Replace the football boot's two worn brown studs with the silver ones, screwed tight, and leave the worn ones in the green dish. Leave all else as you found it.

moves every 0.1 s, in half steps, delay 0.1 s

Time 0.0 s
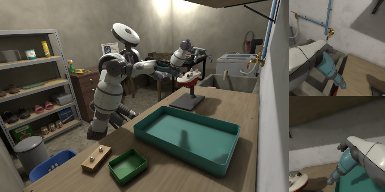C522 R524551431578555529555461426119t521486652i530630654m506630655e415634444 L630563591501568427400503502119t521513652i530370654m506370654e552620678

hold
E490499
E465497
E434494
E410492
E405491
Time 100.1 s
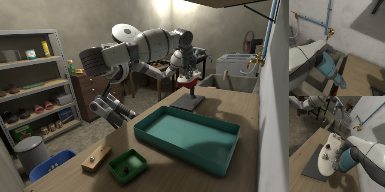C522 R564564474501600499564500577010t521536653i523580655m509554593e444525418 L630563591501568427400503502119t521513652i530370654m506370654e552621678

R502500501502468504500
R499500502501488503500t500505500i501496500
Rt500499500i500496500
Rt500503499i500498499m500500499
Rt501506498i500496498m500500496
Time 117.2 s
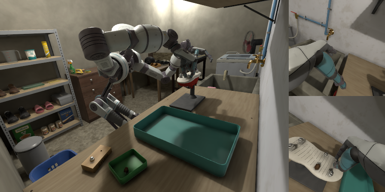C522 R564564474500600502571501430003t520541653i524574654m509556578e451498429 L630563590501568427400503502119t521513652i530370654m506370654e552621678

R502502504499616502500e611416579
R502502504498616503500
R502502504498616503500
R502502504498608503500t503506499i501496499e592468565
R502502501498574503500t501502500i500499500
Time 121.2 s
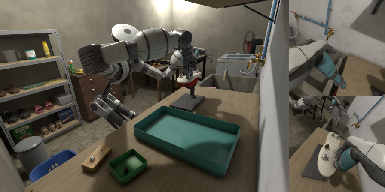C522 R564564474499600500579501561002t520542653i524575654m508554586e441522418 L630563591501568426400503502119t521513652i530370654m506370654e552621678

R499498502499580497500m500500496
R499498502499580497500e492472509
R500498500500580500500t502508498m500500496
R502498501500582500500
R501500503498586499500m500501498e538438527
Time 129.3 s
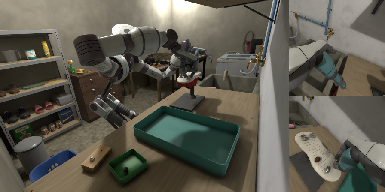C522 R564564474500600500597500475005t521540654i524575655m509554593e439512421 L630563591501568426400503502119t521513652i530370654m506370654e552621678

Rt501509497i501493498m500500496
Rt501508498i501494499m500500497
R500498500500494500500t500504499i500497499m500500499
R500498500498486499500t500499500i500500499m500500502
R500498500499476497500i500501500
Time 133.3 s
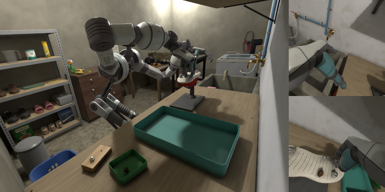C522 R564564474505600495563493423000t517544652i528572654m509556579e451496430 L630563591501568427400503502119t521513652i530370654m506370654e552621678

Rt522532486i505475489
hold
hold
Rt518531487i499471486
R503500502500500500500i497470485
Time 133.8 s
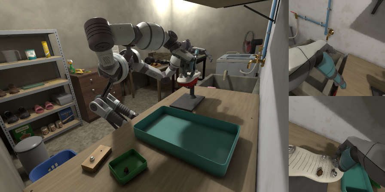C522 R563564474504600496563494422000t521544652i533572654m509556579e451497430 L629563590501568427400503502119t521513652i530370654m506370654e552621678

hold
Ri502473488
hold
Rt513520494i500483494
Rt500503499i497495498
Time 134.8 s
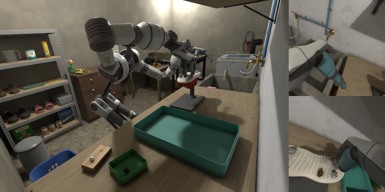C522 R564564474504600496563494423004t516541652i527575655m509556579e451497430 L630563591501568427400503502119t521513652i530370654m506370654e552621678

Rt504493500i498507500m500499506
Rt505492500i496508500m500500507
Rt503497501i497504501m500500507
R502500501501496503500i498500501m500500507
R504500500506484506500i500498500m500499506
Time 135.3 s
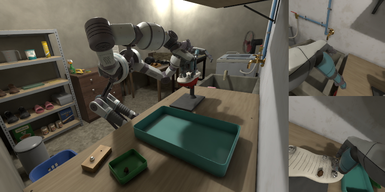C522 R563564474504600496563494422015t521534653i524583654m509556585e451497430 L630563591501568427400503502119t521513652i530370654m506370654e552621678

R507500500508476507500t501503500m499499506
R504500498506478506500t500506500i500496500
R501500498502484501500i500496500
Rt500505500i500496500
Rt500499500i500495500
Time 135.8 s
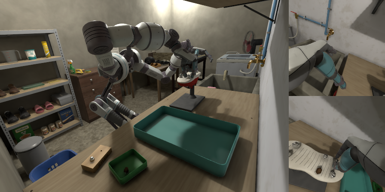C522 R564564474500600500575500434008t521538654i523578655m508554593e448501427 L630563591501568427400503502119t521513652i530370654m506370654e552621678

Ri500495500
Rt500504499i500499500
Rt501509498i501497498m500500498
Rm501499496
R500500500500498500500m501500497
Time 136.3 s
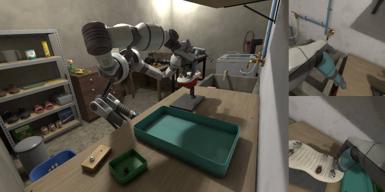C522 R564564474500600500575500434005t521539654i524574655m508554593e448501427 L630563591501568427400503502119t521513652i530370654m506370654e552621678

R498498499500492500500t500503499i499500500m500500499
R498496499498484499500t500498500i499504501m500500502
R498498499498478496500t500496500i499505501m500500503
R498498499498472496500i499505500
R498500499498470496500i500502500
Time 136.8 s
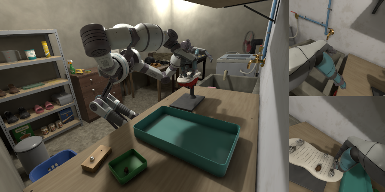C522 R564564474501600499581498441007t521538653i523578655m509554592e445503426 L630563591501568426400503502119t521513652i530370654m506370654e552621678

R498498499498470496500
R498500499499472495500
R500500500500474496500t500504500i500498500
R500500500499480497500t500505500i500496500
Rt500505500i500495500
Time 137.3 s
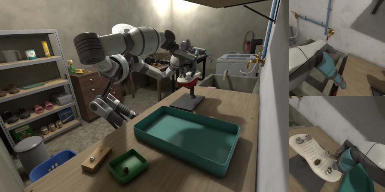C522 R564563474505600498593494464010t521537653i523579655m509554593e439511422 L630563591501568426400503502119t521513652i530370654m506370654e552621678

R500500500500500500500t500505500i501495500
R500500500502510501500t500499500i501495500
R500500500501524498500t500503499i500498499e517486507
R500500500500534500500t501515495i502486495m500500498
R499502502500538500500t503527490i504476490m500499496
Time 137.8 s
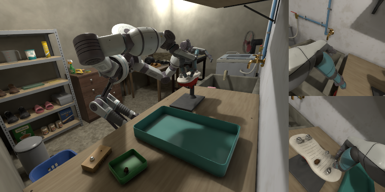C522 R564563474506600498590494458003t521541653i524574655m509554593e440509423 L630563591501568427400503502119t521513652i530370654m506370654e552621678

R499500502500540500500t505532487i506470487
R499500502500540500500m500500496
R500500500499536502500m500500496
R500500500499524502500m500500496
R498500499499512502500t511531488m500500496
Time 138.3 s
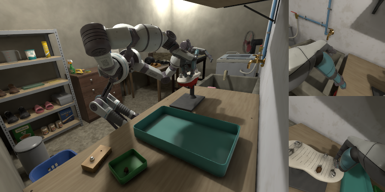C522 R564563474505600497574494433000t516543652i524572654m509554587e447501427 L630563591501568427400503502119t521513652i530370654m506370654e552620678

R497500498500506500500
Ri505472488m500500496
R498500499
Rt513531488i505473488m500501497
hold
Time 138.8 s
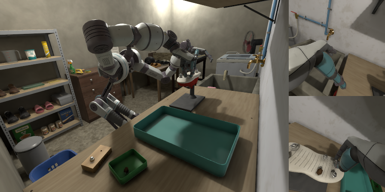C522 R564563474505600496569494428000t517543652i527572654m509554581e449499428 L630563591501568427400503502119t521513652i530370654m506370654e552621678

hold
Rt513532488m500501499
hold
Rt514532487m500501499
hold
Rt514529489i505476490
R500500500500500500500t507513496i502489496
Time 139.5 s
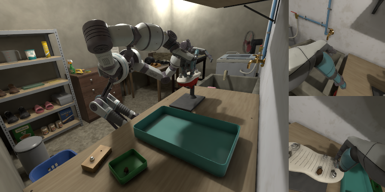C522 R564563474504600496570494429001t516542652i524572654m509556579e449499428 L630563591501568426400503502119t521513652i530370654m506370654e552621678

R501500498500498500500t499500500i497500500
R503500502500496500500t497499500i493501500
R502500501500496500500t499499500i498501500
R498498499500496500500t501500500i500501500
R499498497500494500500t501499500i499502499
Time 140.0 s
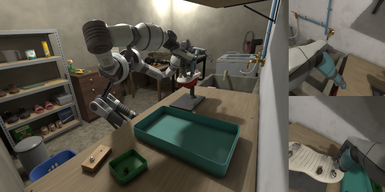C522 R564563474504600496571494430004t515540653i524573655m509556579e448499428 L630563591501568426400503502119t521513652i530370654m506370654e552621678

R500486500t502494500i498506499m500499502
R500468504502500501500t504491500i498510499m500500503
R495450520t505493500i499508500m500499509e503480511
R491444539502502504500t503497500i499503501m500499505e508468518
R485454558504502505500t502500500i500500501m499500508e515460525
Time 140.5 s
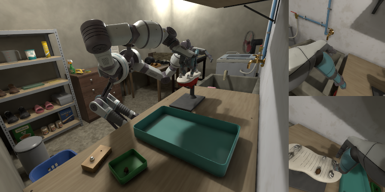C522 R563557476504600497573495432016t519533653i523583654m509555583e447498429 L630563590501568427400503502119t521513652i530370654m506370654e552620678

R483468573504504505500m499501504e521456531
R484482572502502504500m500501504
R487492555502502504500m500500503
R492496533
R495498516
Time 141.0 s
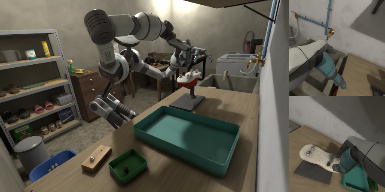C522 R559550492501600499571499430016t521532653i523583655m509555591e451488436 L630563591501568426400503502119t521513652i530370654m506370654e552621678

Rm500499501
hold
Rm500500501
hold
hold
R504522500t500501500i500499500
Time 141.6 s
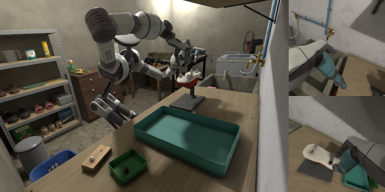C522 R559549494500600500571500430016t521533653i523583655m508554593e452487437 L630563591501568427400503502119t521513652i530370654m506370654e552621678

R508542498t500502500i500497499m500500499
R511556497t501505499i501494498m500500497
R511552497t500501500i500498500m500500501
R505544499i499502500m500500501
R500532500t500502500i500499500m500500499e511514493
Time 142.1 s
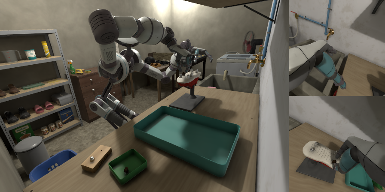C522 R561560493500600500571500430011t521535652i523580654m508554592e455489436 L630563591501568427400503502119t521513652i530370654m506370654e552621678

R500516500t500500501i500500501m500500501
Rt500501500i500500501m500500501
Rt500504499i500497499m500500499
Rt500502500i500498500m500500501
Rt500503500i500496500m500500501
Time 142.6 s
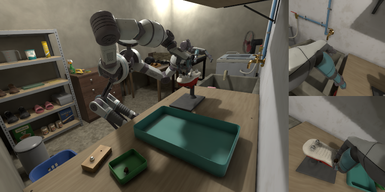C522 R561564493500600500571500430008t522538652i523578654m509554592e457491435 L630563591501568427400503502119t521513652i530370654m506370654e552621678

R500500500t500502501i500498501m500500501
Rt500503500i501496500
Rt500500501i501496500
Rt500502499i500497499m500500499
Rt500506498i500494498m500500496
Rt501508498i501493498
Ri501492498m500500496
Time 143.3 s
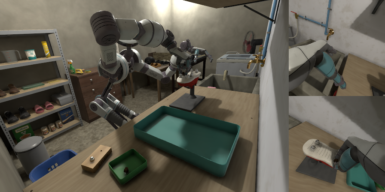C522 R561564493500600500571500430005t522540653i524575655m509555592e457491435 L630563591501568427400503502119t521513652i530370654m506370654e552621678

Rm500500496
Rm500500496
Rm500500496
hold
Rt500506498i501494498m500500498
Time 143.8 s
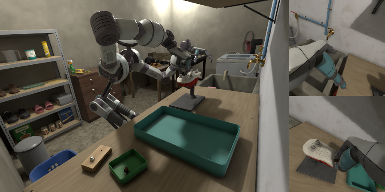C522 R561564493500600500571500430004t522540653i524575655m509555585e457491435 L630563591501568427400503502119t521513652i530370654m506370654e552621678

R498500499500508500500t500502500i500498500m500500501
R497500501498516499500t500499500i500501500
R497500501498526499500m500500502
R497502501497534498500t500499500i500501500
R499500502497538498500t500499500
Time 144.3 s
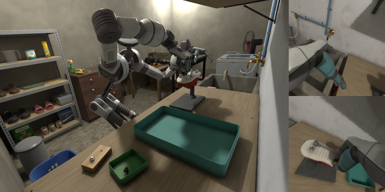C522 R561563493501600499563499423006t522539653i524577655m509555585e459488437 L630563591501568427400503502119t521513652i530370654m506370654e552621678

R501500503497538498500t500497500i499503500
R501500503496538500500m500500501e540472535
R499502502496536500500t500502500i500497500m500500507
R499500502496528500500t500505500i501494500
R499500502497516501500
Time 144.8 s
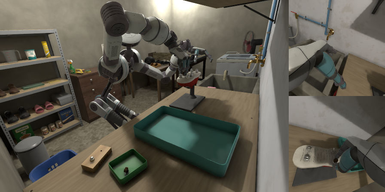C522 R560563493502600496534495406009t521537653i523578655m509554588e468480446 L630563591501568427400503502119t521513652i530370654m506370654e552620678

R500500500498504499500t500505500i500498499
R500500500500494500500t500504500
R500500500500478500500t501510497i502487496m500500499
R500500500500466500500t502520492i504475491m500499496
R498500499500460500500t503529488i506466486
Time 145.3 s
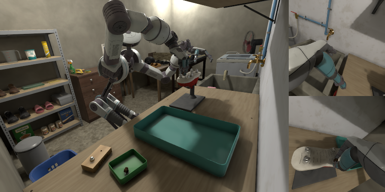C522 R560564493502600494537494407002t522543653i524575655m509555592e467480446 L630563591501568426400503502119t521513652i530370654m506370654e552621678

R500498500500458500500m500500496
R500498500500458500500i506468486m500500496e460538458
R500498500501458498500m500500496
R500498500501458498500m500500496
R500498500500458500500
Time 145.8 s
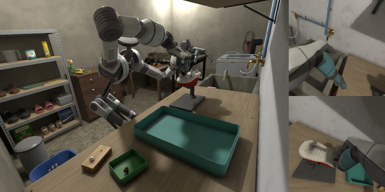C522 R560564493504600495565494424000t523543653i524573655m509554586e459487438 L630563591501568426400503502119t521513652i530370654m506370654e552621678

R500498500500460500500t501529488m500500496
R500498500501460498500
R498498499501460498500t504529488m500500496
R498498499500458500500
R498498499500458500500m500501498
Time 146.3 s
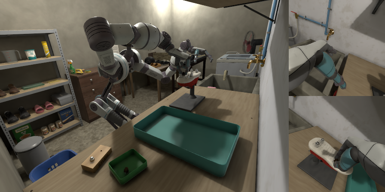C522 R561564493506600497589494455000t520543653i524573655m509554580e448499428 L630563591501568426400503502119t521513652i530370654m506370654e552621678

R498498499502460501500e469552470
R498498499503460499500
R498498499503460499500
R498496499500460500500
R500496500500460500500
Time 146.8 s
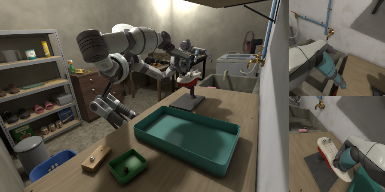C522 R561564493506600499599494487000t520544652i524573655m509555579e442509423 L630563591501568427400503502119t521513652i530370654m506370654e552621678

R500498500500460500500
R501496498502462501500
R501496498502476501500t507529488i505470486
hold
hold
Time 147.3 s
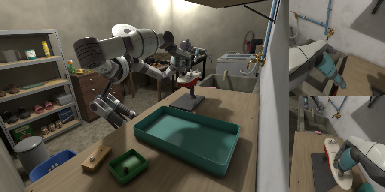C522 R561564493506600501598494519000t520543653i525572655m509555579e439515420 L630563591501568427400503502119t521513652i530370654m506370654e552621678

R499496502500500500500
R499496502500498500500t506527490i503473489
R499498502499488502500t506521493i502479492
R502498501499478506500t505517495i501482494
R503498502498472508500t505514496i501485495
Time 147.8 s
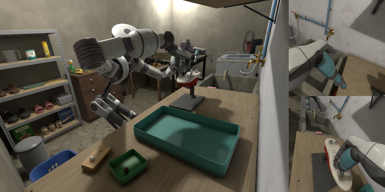C522 R561564493506600501597494523001t520543653i525573655m509555579e439516420 L630563591501568427400503502119t521513652i530370654m506370654e552621678

R503498502497468510500t504512496i501487495
R502500501497452505500t504512496i502489496
R502500501498434503500t503511497i501490497e531522495
R500500500499422502500t502510497i501492498
R499500502501418503500
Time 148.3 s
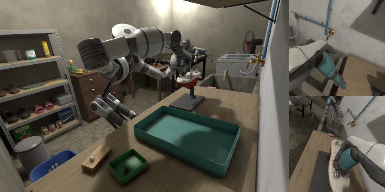C522 R561564493500600499582500558003t523541653i524573655m509555579e444517420 L630563591501568427400503502119t521513652i530370654m506370654e552620678

R499500502502418501500t501508498i501493498
R501500503500438500500t500503499i500497499
R499500502500468500500t500499500i500500499
R499500502499508502500i500501500
R498500499499540502500t500499500
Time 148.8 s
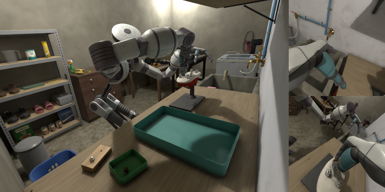C522 R561563494501600500537499593004t523540653i524573655m509555579e454519421 L630563591501568427400503502119t521513652i530370654m506370654e552620678

R498498499500564500500i500501500
R498498499501576498500t500498500i500503500e447496495
R498500499501580498500t500496500i499506500m500500502
R498500499501582498500t499496500m500497505
R500498500501580498500t499498500i499503500m500499509
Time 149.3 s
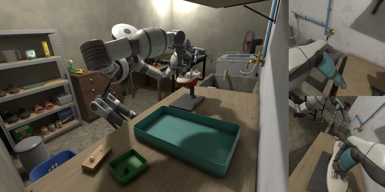C522 R561564493499600500579501561009t523537653i524577655m509555579e445517420 L630563591501568426400503502119t521513652i530370654m506370654e552621678

R500498500499580497500t499500500m500500505e489462515
R500500500498582499500t499501500m500500503
R499500502498582499500i500499500m500500503
R499498502498584499500e531430534
R499500502498590499500m500500503
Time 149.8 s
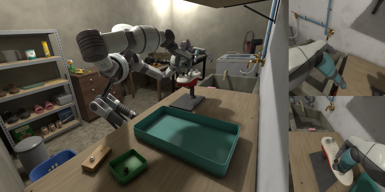C522 R561564493499600501600501494011t521536653i523580655m509553587e443506424 L630563591501568427400503502119t521513652i530370654m506370654e552621678

R502500501498596499500m500500503
R502500501498604499500
R501500503497612501500m500501503e594400592
R501500503499616502500e610438581
R501500503499616502500e611458576
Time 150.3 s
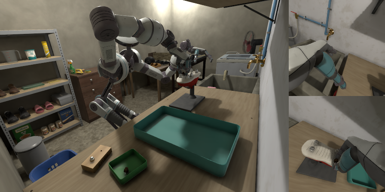C522 R560564493501600502559501419011t521536653i523580655m509554592e459484440 L630563591501568427400503502119t521513652i530370654m506370654e552620678

R500502500498616503500
R500500500498610503500t500502500i500497500e587466577
R501500503496578502500t500505500i501494500
R500500500497540501500t500505500i501494500
R498500499t500505500i500498500
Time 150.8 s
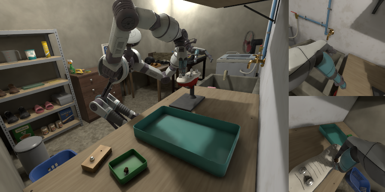C522 R560564494501600500468500405007t521539653i523577656m509554593e481475458 L630563591501568427400503502119t521513652i530370654m506370654e552620678

Rt500501500i500496499
R499500502499500502500t500504499i501493498m500500498
Rt501507497i502490497m500499496
hold
R500500500t500508498i501490497m500500496
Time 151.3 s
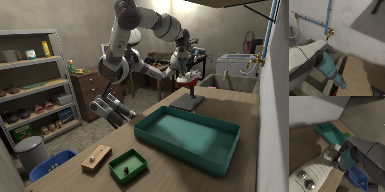C522 R560564493500600499465500406002t522542653i524575655m509554590e482475459 L630563591501568427400503502119t521513652i530370654m506370654e552620678

R502500501500496500500m500500496
R502500501500476500500m500500496
R500500500500452500500m500500496e470514468
R499500497501422498500
R500500496501398498500t501507498m500500496
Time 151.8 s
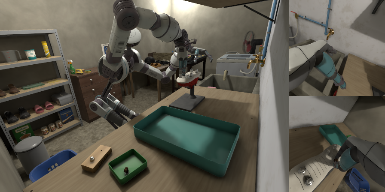C522 R560564493500600499481499402002t521542653i524574655m509554585e479476456 L630563591501568426400503502119t521513652i530370654m506370654e552621678

R501498498500386500500e410554412
R501498498500384500500m500500497
R501498498501388498500m500501498
R500498500502394497500e407600413
R500498500502400497500m500502498
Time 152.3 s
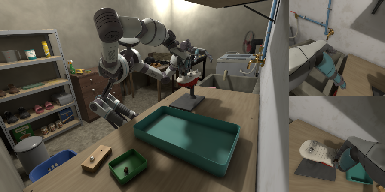C522 R561564493499600499569501428003t521541653i524573655m509554580e458490436 L630563591501568426400503502119t521513652i530370654m506370654e552621678

R501498498501406498500
R501498498501410498500
R501498498503416499500e461574463
R501498498503420499500
R501498498503420499500
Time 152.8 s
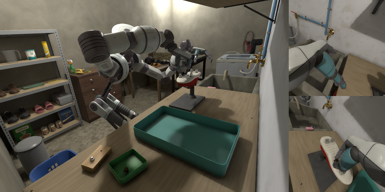C522 R561564493500600499600501509003t522541653i524573655m509556578e443513421 L630563591501568426400503502119t521513652i530370654m506370654e552620678

R503498499503420499500
R503498499502420501500e519532491
R503498499502420501500
R503500499502418501500
R502498501501416503500i501492498
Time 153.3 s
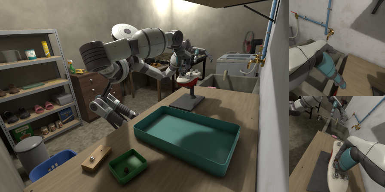C522 R561564493500600499574500567003t522541653i524573655m509556578e446519419 L630563591501568427400503502119t521513652i530370654m506370654e552620678

R502498501501434503500t500503499i501497499
R502500501502462504500t500499500i500499500
R501498498502502501500i500501500
R501498498502534501500t499499500
R498498499502560501500i500501500e457500494
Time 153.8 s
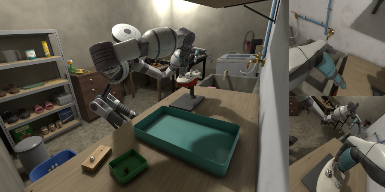C522 R561564493500600500539500592006t523539653i524574655m509556578e454520420 L630563591501568427400503502119t521513652i530370654m506370654e552620678

R498500499502574501500t499498500i499502500
R498500499500580500500t500496500i499505500
R497498501500580500500t500497500e462484501
R497498501501580498500m500500502
R500500500499580497500m500496505
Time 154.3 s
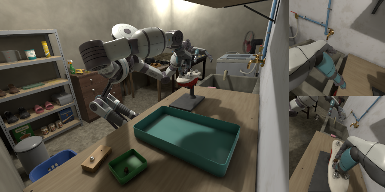C522 R561564493499600500586501552011t522536653i523579655m509556578e444518420 L630563591501568426400503502119t521513652i530370654m506370654e552621678

R500500500498582499500m500499505
R499500502500582500500t499500500m499500507e516446523
R499500502500584500500m500500506
R499500502498590499500m500500503
R499500502497596501500m500500503e563408555
